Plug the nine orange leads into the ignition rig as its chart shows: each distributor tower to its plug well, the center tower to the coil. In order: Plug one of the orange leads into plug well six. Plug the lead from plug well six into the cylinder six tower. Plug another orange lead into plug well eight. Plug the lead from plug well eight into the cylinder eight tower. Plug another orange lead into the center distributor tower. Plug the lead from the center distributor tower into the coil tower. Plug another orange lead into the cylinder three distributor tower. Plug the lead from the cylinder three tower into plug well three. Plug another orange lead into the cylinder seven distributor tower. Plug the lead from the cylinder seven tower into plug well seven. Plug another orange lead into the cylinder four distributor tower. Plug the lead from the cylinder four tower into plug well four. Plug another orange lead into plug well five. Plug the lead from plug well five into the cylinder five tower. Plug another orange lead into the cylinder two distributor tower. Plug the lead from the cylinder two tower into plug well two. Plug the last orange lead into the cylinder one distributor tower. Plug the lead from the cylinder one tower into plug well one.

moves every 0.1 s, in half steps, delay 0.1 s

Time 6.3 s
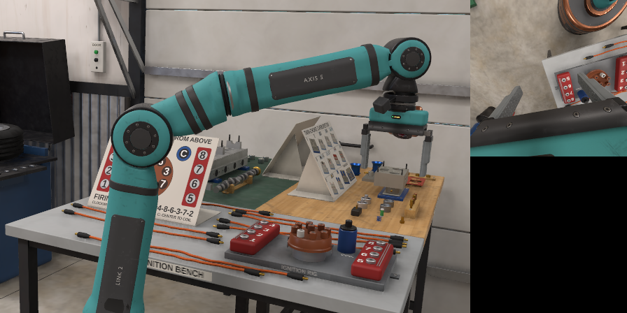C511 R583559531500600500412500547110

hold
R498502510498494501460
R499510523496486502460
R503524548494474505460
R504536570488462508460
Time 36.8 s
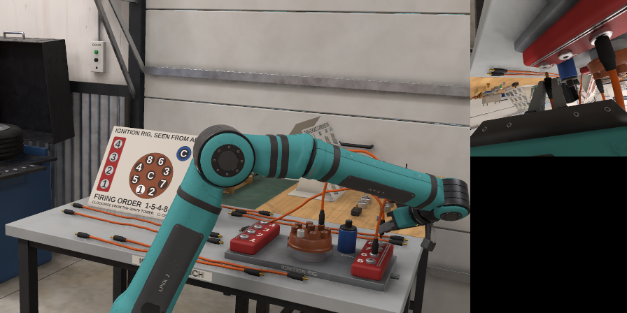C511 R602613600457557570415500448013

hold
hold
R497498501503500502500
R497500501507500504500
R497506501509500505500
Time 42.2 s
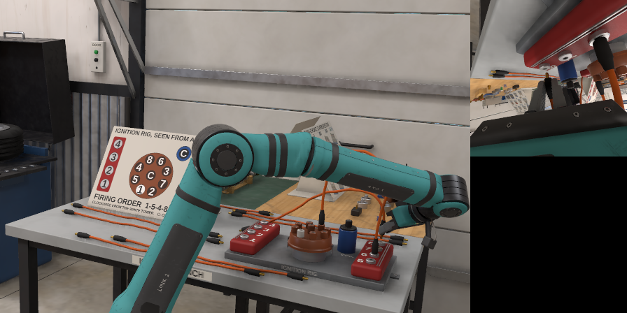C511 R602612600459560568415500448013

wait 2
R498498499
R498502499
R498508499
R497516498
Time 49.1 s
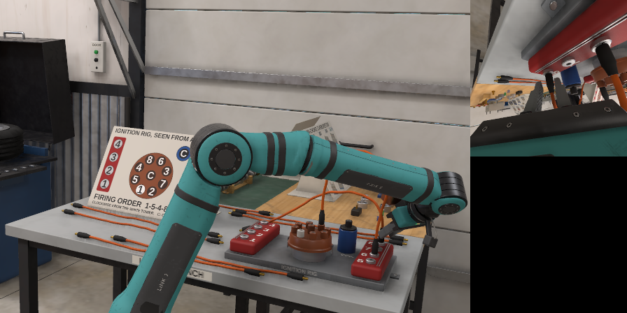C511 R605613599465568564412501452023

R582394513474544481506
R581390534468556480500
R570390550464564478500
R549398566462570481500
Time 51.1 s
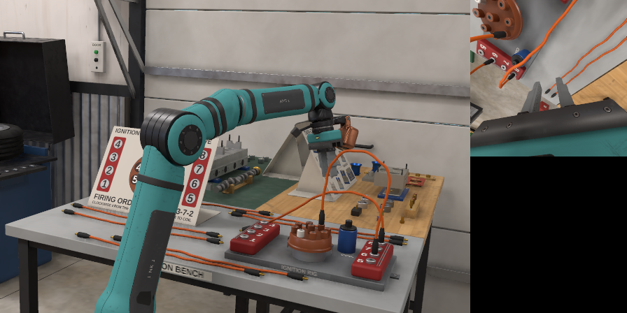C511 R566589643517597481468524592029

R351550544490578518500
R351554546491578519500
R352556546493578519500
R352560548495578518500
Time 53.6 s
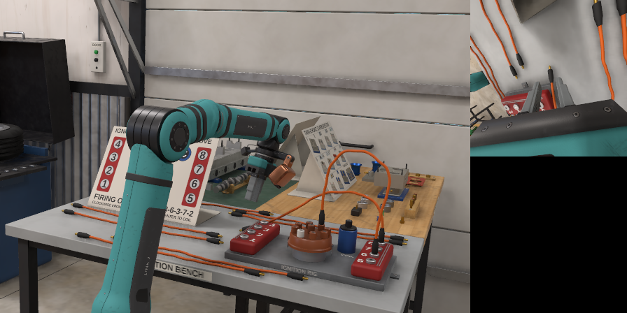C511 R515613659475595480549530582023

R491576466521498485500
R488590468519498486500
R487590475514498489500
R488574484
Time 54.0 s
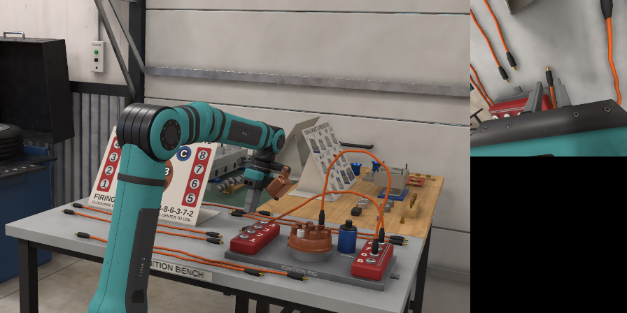C511 R514625654481598489550519584023

R492552491504500495500
R494528494
R495514496
hold
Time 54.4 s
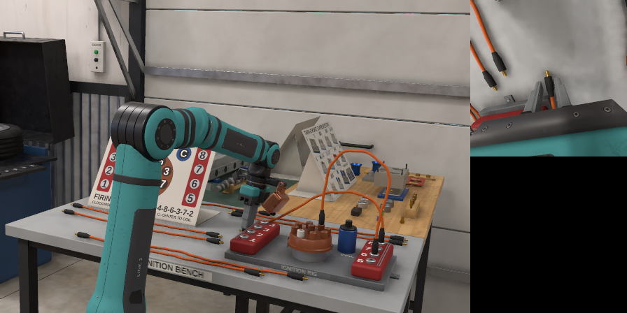C511 R513633653484598491551516585023

hold
hold
R499498498500500500476
hold
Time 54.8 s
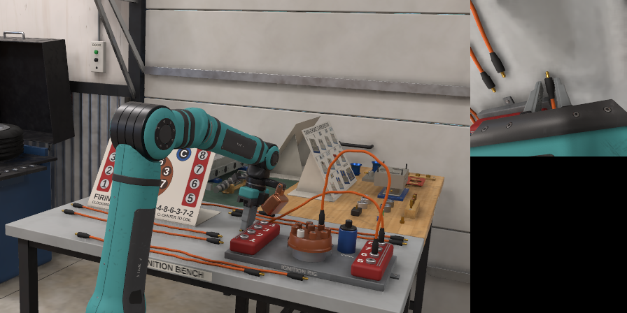C511 R513634653484598492551516585023

hold
hold
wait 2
R500484496499498498500
R502466492499494494500
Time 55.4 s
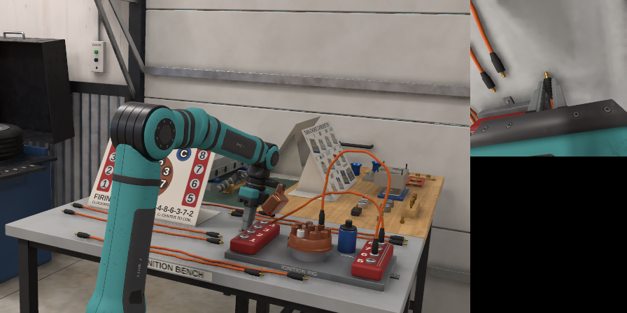C511 R513634653484598491551516585014

R507436480496486486500
R514412464493476476500
R525392442489464465500
R535382425488454452500
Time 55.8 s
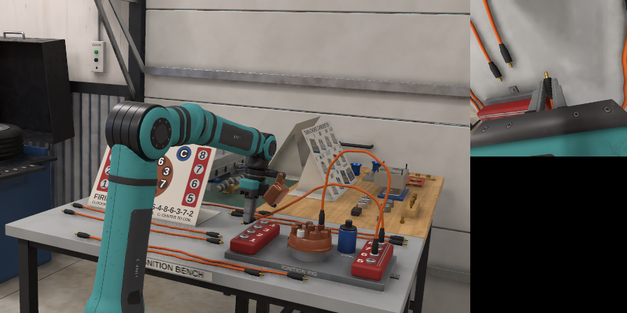C511 R515623649495599488543513589014

R550386409487444442500
R562396398490440435500
R575412392493438430500
R584426389497436428500
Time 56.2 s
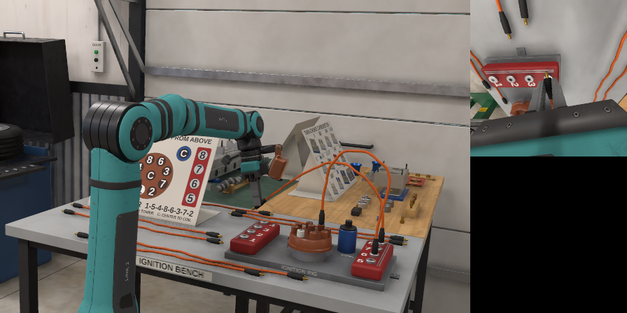C511 R523607635529595486518509598013

R589438390504438426500
R594450391510438428500
R596464397514442431500
R596480406517446435500
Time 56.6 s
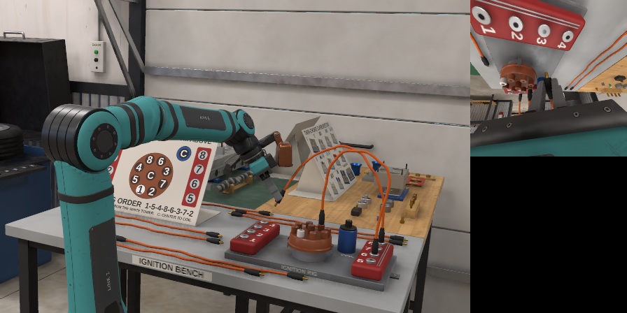C511 R538599618563578504489504599013

R588500419518454444500
R578516437519462453500
R560524455516472467500
R544526471511482478500
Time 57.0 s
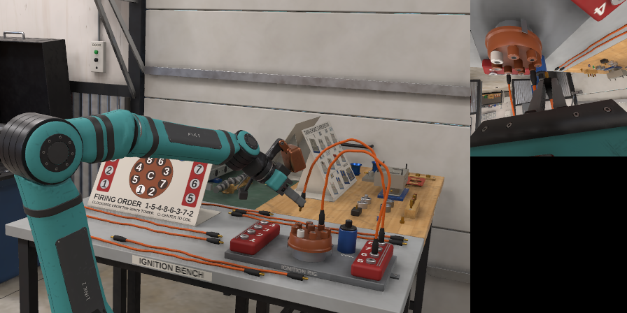C511 R551600608577558526468501595013

R524518485506490487500
R512510491
hold
hold
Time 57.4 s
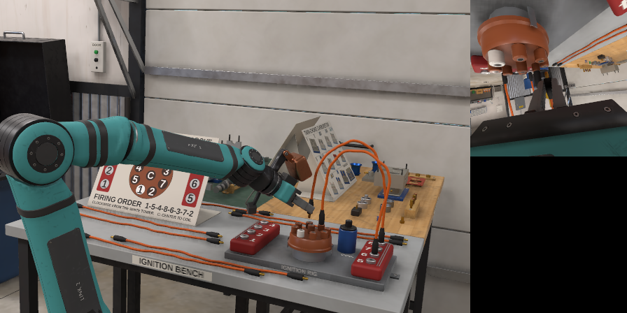C511 R554602606579553531464500593013

hold
hold
R499500497502500494500
R499500497505500487500
R497502497506500483500
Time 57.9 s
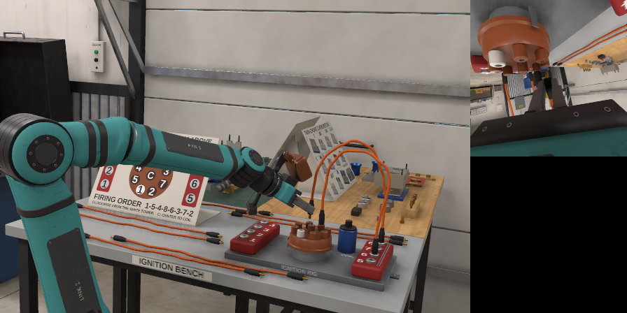C511 R554603606580551531464500593013

R496504499507500481500
R496512499
R498518499
R498524499
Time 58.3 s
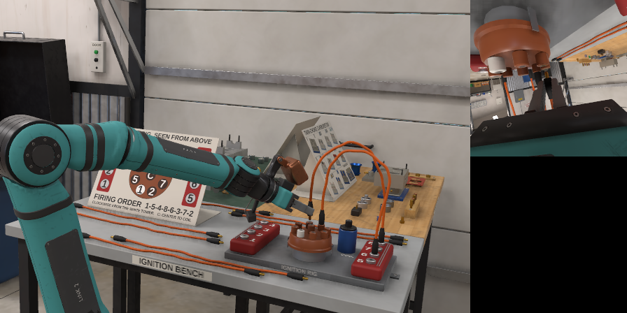C511 R554604606584543532464500593013

R498526499
R499526497
R499526497
R499524497
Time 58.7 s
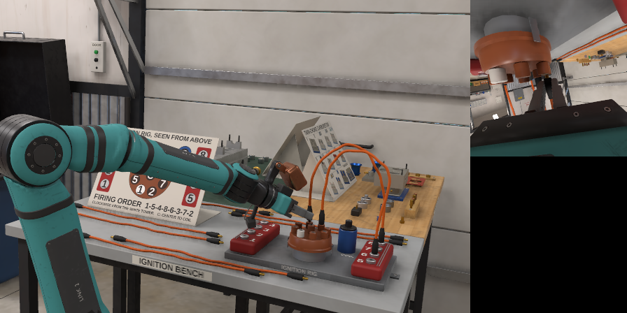C511 R553607606585542533464500593013

hold
hold
R501520498498500506500
hold
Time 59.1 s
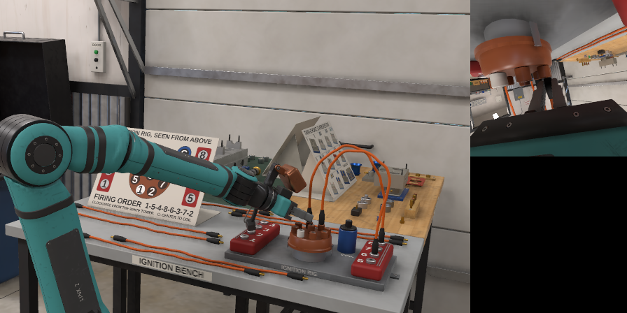C511 R553608606585541533464500593013

hold
hold
R499504497499500504508
R496498499499500504510
R496496499
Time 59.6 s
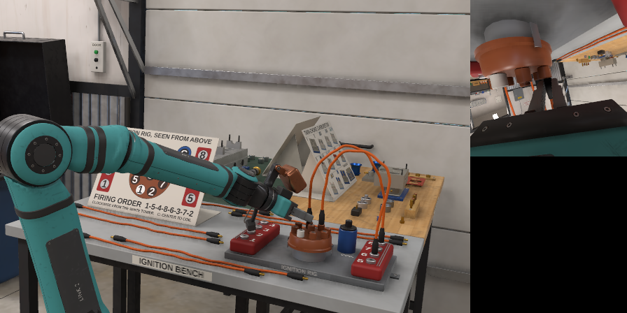C511 R553609606584542533463500593023

R494488498
R486488497499500502500
R476486495499498504500
R461478500496496509500
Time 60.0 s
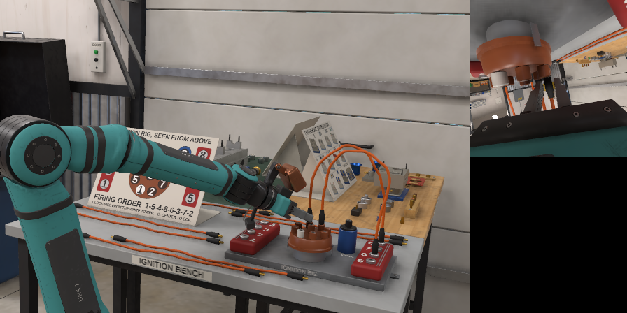C511 R552608606584543533463500593023

R450474508494494515500
R445472525490490524500
R446474543485484531506
R457480560481476540500
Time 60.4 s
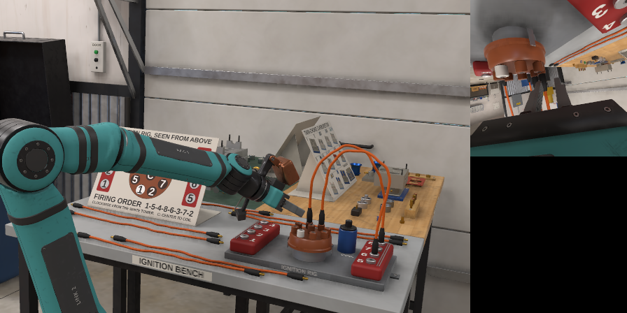C511 R545604608578553534460500592029

R468484573476468544500
R484490581473462547500
R499492585471454548500
R514496583466448547500
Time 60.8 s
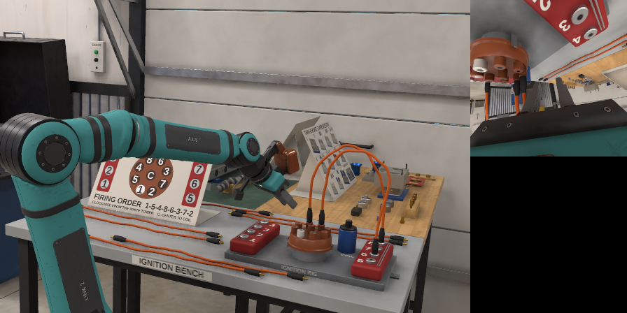C511 R541602620557573537445501583029

R529496579463442545500
R542498573460436542500
R555500568458432538500
R568502560455428534500
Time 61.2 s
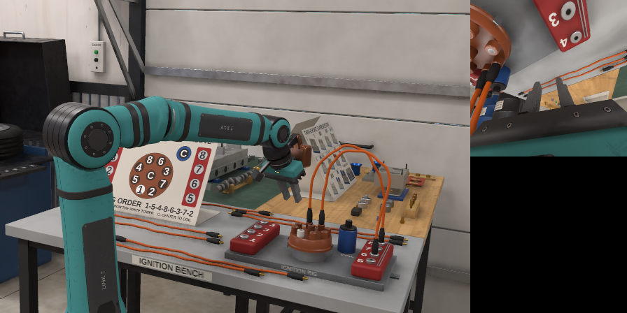C511 R546602632527590533421501562029

R576504552454426529500
R586506542453424523500
R591510535453424517500
R597514525452422510500
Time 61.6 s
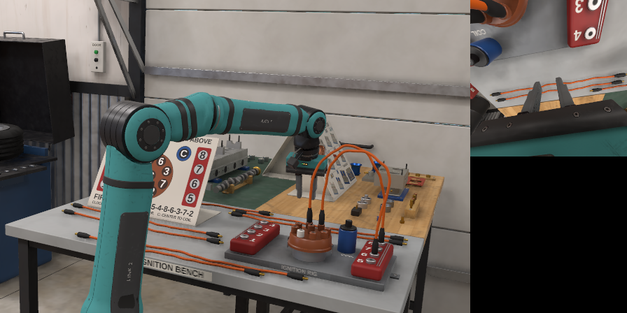C511 R559603639505599516403501526029

R602516516453422504500
R605520510453420499500
R606522507456420494500
R608524506455420489500
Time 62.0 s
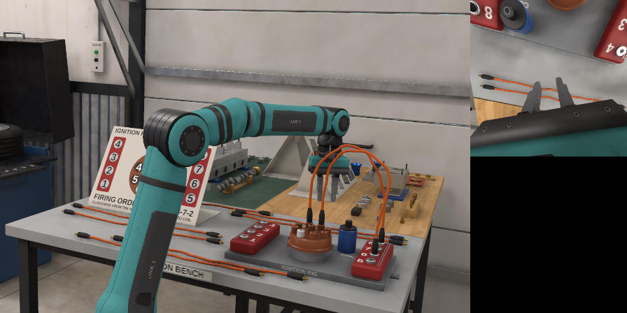C511 R575606642502600492401501484029

R609526506458420485500
R612526506460420481500
R616528507462420476500
R619530506463420471500
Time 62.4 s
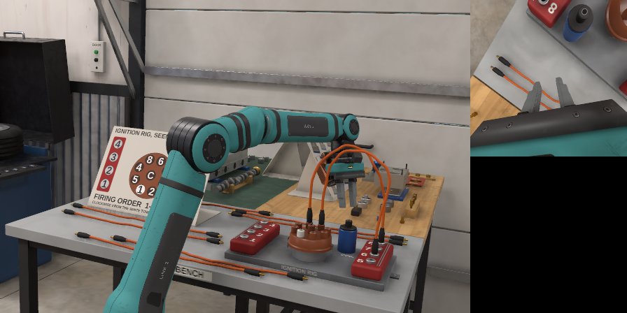C511 R592611643517595475417500444029

R621534506468420469500
R614536507472426468500
R605536505479434470500
R582532504486450476500
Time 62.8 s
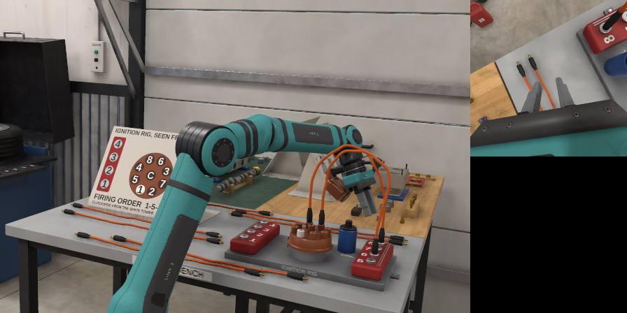C511 R610616644541587472445500416029

R559526502491464482500
R532516500
hold
R504500500500496496500
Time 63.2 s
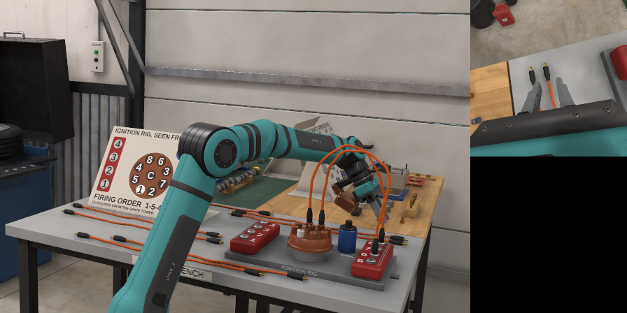C511 R617620644551582476458499409029

hold
hold
R497496499
hold
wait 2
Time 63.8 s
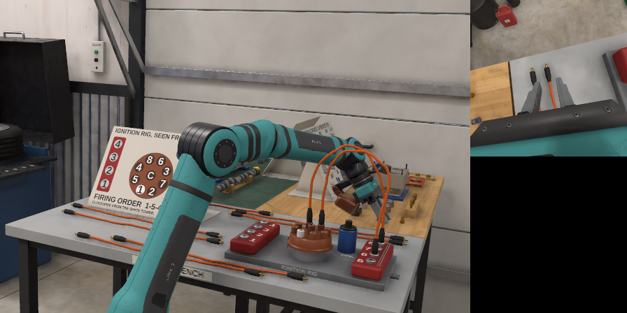C511 R618620644552582476459500409029

R497496499
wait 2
R503506497500500500494
R513518494
R526540489
R537558485500498500500
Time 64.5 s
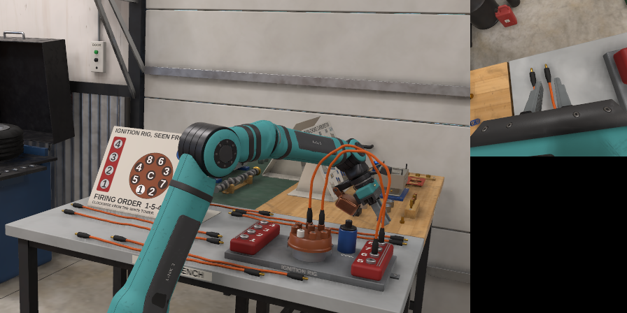C511 R619623644552582476459500409023

R540564482
R538558483
R527544486
R517528490
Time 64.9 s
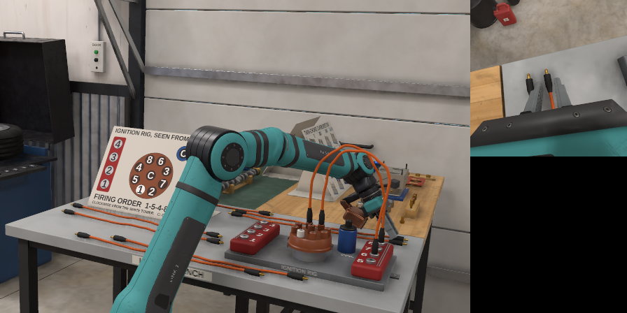C511 R625632641552582477460500408023

R508514494
hold
hold
R499498498500500500476
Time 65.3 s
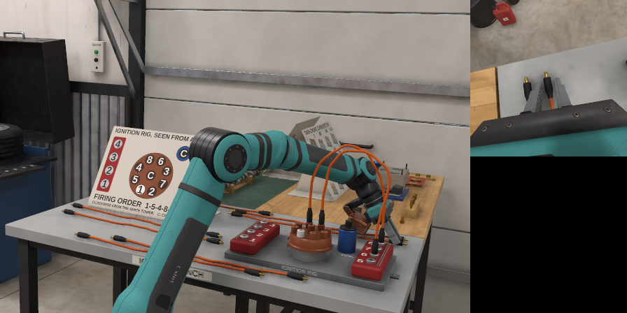C511 R627634641552582477460500408023

hold
hold
R497496499
hold
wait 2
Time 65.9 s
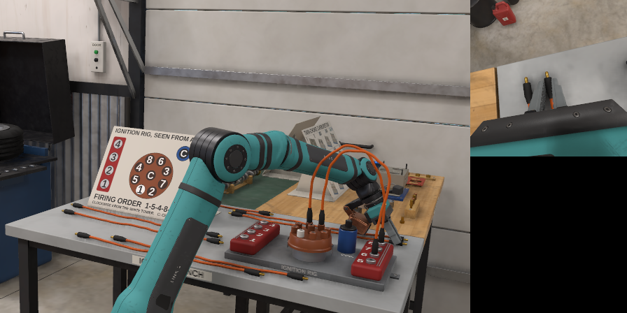C511 R627635640552582477460500408013

R491484500500504500500
R484470498503508501500
R465444496505516507500
R444422493507526510500
R421402491510538517500
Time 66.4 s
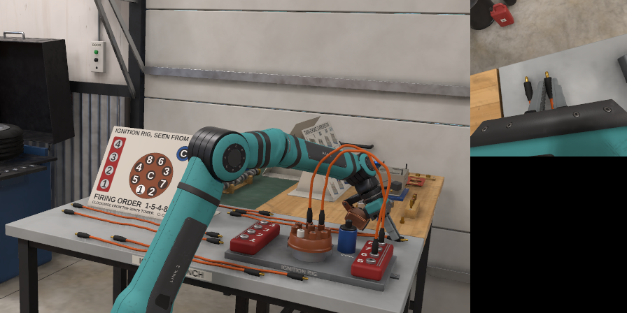C511 R623629640549584475454501411013

R402388490513548520500
R387384489516556523500
R378382488518562524500
R372386486521564524500
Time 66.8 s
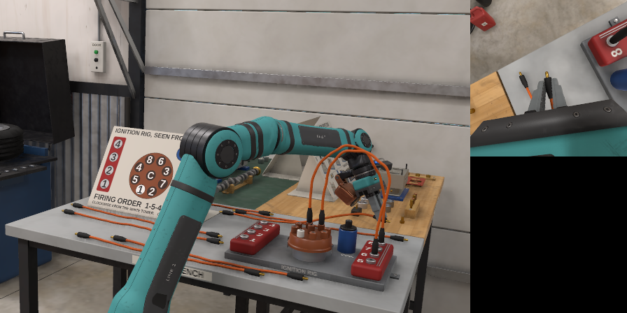C511 R608612638533590471432501427013

R369390485526566522500
R368392485529566521500
R367394484533566520500
R368400480536566518500
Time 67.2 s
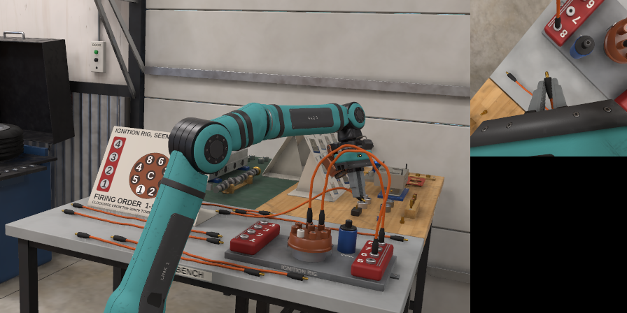C511 R589596636514596477411501454013

R369406475539566516500
R370414468544566514500
R372422460547566511500
R376434450552564505500
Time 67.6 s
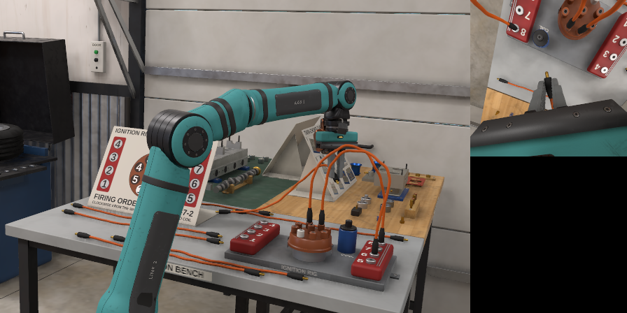C511 R570583632501600495401501487013

R381448440556562501500
R389464429558562497500
R399480420560560492500
R415498414559560485500
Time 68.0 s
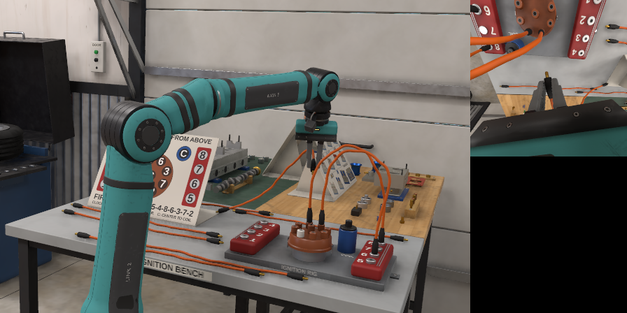C511 R553576622505597524402500520013

R432514408559558480500
R454534405557558475500
R478550406555556471500
R503570411553554467500
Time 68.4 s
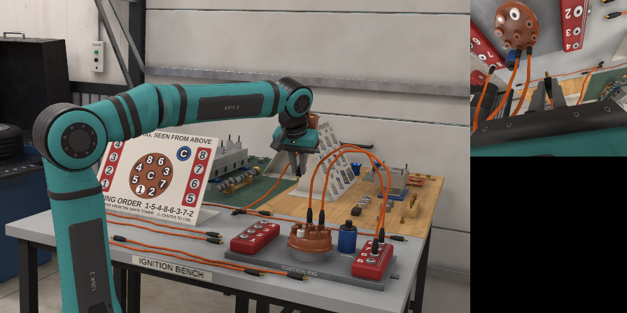C511 R544580609526584547413500549013

R523584418548552464500
R539590432542546465500
R543588445531540469500
R540574460522530476500
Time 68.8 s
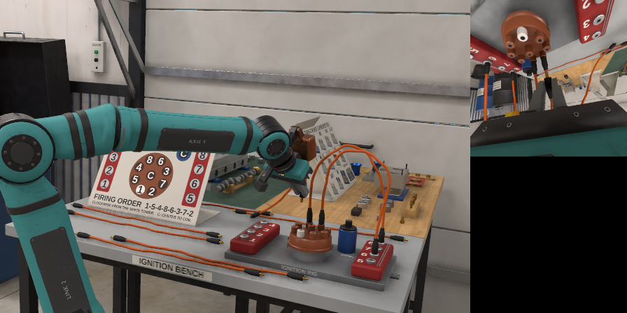C511 R548593598552565556427499569013

R530556474515520483500
R520534486
hold
hold
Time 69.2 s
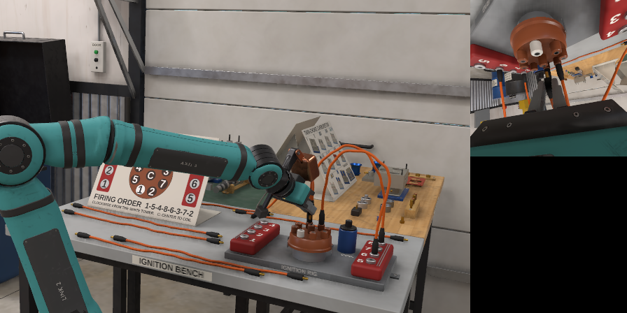C511 R552600595561557555434500575013

hold
hold
hold
hold
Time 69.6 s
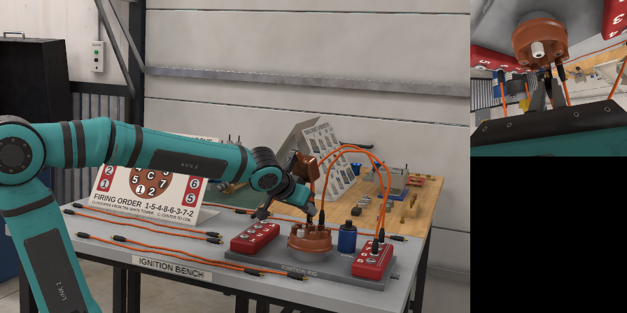C511 R553601595561557554434500575013

hold
R500498500
hold
hold
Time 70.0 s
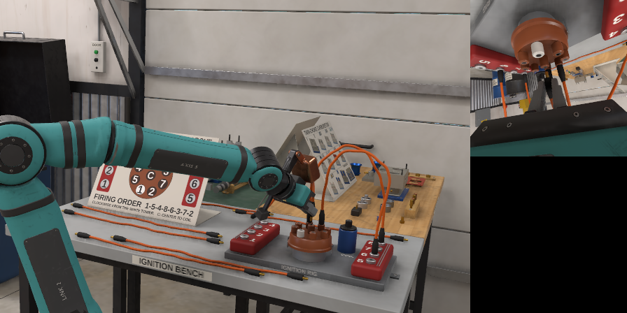C511 R553601595561557554434500575013

R500498497501500499500
hold
R497500497503500497500
R497502497504500496500
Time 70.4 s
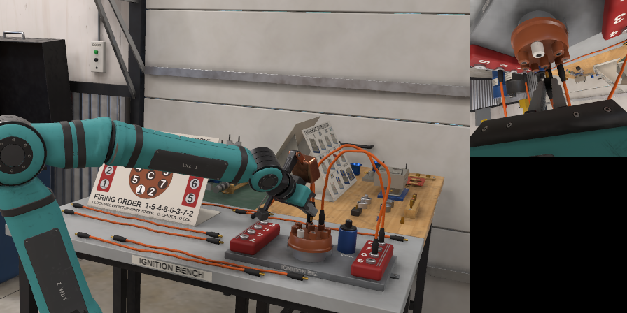C511 R553601595562557555434500575013

R497506497504500496500
R497512497504502496500
R499518499
R498526499
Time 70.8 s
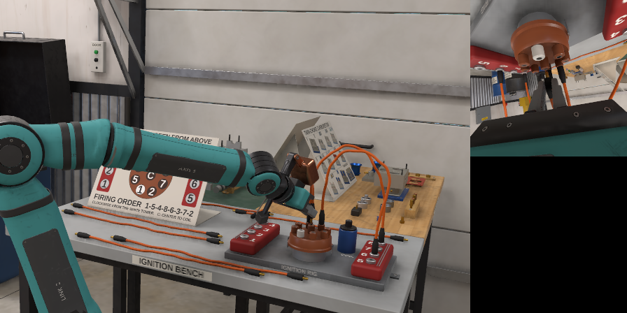C511 R553603595563554555434500575013

R498528499
R500528497
R498530499
R497530497
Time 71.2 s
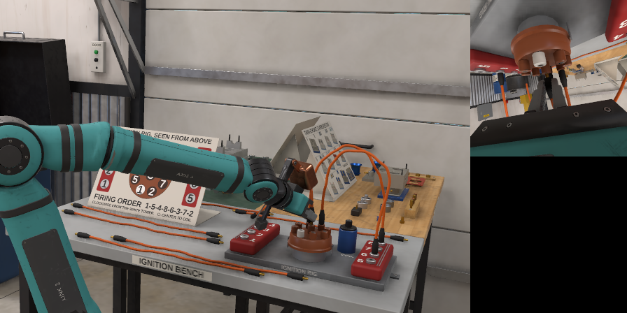C511 R553606595565552556435500576013

hold
hold
hold
hold
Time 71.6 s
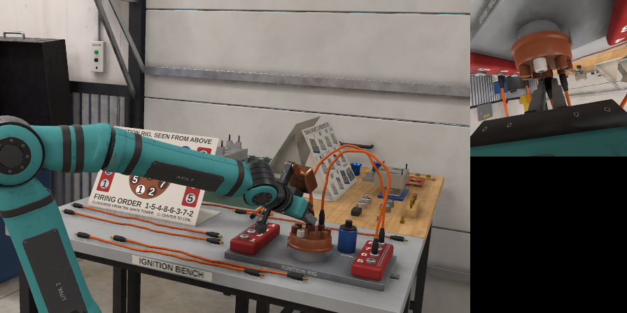C511 R553607595565552556435500576013

hold
hold
R497510497496498505508
R496504499
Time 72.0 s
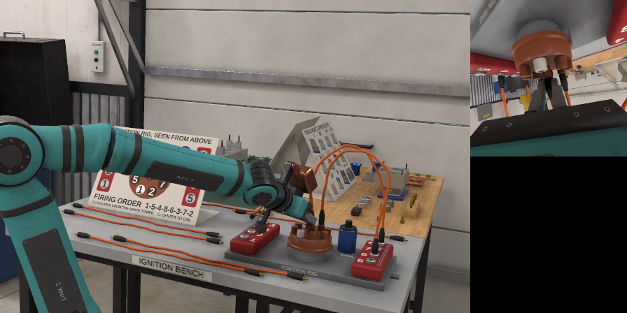C511 R553607595565552556435500576014

R496496499496498505510
R496494499499498504509
R497488497
R491486492499500502500
